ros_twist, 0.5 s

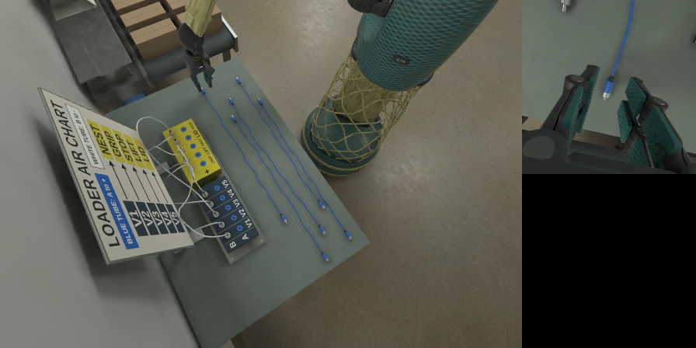R 556 -677 899, 1 0 -100, 84 -54 1, 34. Base. Camera 1116 -165 1809, -32 -12 -94, -45 89 4

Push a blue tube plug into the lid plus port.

twist: {linear: {x: 0.000, y: 0.000, z: -0.014}, angular: {x: 0.01, y: 0.02, z: 0.00}}
gripper: {position: 0.034}
cmd_vel: {linear: {x: 0.000, y: 0.000}, angular: {z: 0.000}}
